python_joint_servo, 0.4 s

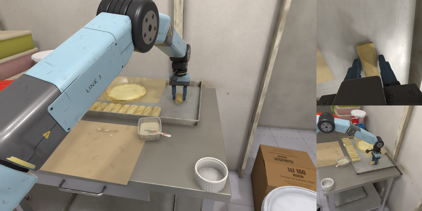R joints 63 63 7 55 -7 62 -10, 600 -754 23, 0 0 -100, -72 -69 0, 42. Camera -57 -202 471, 73 -47 -50, -56 -83 -4
arm.servo_j([1.097, 1.101, 0.127, 0.965, -0.130, 1.084, -0.174])
arm.gripper.move(0.042)

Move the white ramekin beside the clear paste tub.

arm.servo_j([1.097, 1.058, 0.127, 0.957, -0.124, 1.134, -0.178])
